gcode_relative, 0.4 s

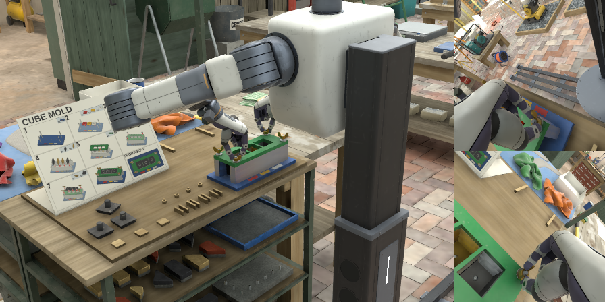R 453 -193 118, -1 0 -100, 96 26 -1, 2, tips 12 34 124, 16 59 125, 6 44 68, -10 40 61, -21 39 55. L 371 19 118, 0 0 -100, 53 85 0, 2, tips 17 -35 124, 16 -60 125, 6 -44 69, -10 -40 61, -21 -40 55. Base. Camera -837 1092 861, 69 -59 -41, -67 -75 -4

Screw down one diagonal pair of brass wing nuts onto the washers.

T1 G91 G1 X-0.5 Y-0.5 Z0.0 A0.0 B-0.1 C-27.8 S0.0
T1 M100 (thumb) -0.1 -2.6 1.1
T1 M100 (index) -0.8 2.6 1.3
T1 M100 (middle) 0.1 0.1 -2.8
T1 M100 (ring) 0.1 0.8 -1.3
T1 M100 (little) -0.7 1.1 -2.1
T2 G91 G1 X-0.2 Y0.4 Z0.0 A0.0 B-0.2 C-34.3 S0.0
T2 M100 (thumb) -2.2 2.9 1.2
T2 M100 (index) -1.1 -2.5 1.2
T2 M100 (middle) 0.1 -0.1 -2.7
T2 M100 (ring) -0.4 -1.4 -2.1
T2 M100 (little) -0.1 -0.5 -1.3
